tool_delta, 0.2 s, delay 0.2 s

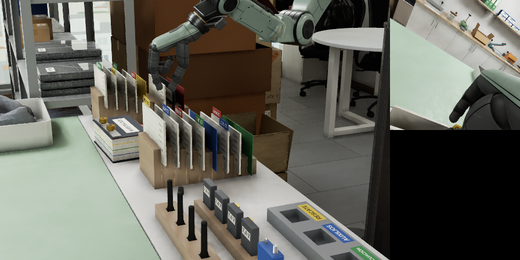R -78 327 1393, -11 99 -3, -99 -12 -11, 3, tips 20 40 148, 21 72 150, 8 52 89, -14 48 80. Base. Camera 583, 0 31 95, 100 1 0

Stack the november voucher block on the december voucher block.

R499498521500500500499t500500500i500499500m500500500r500500500 B500500500
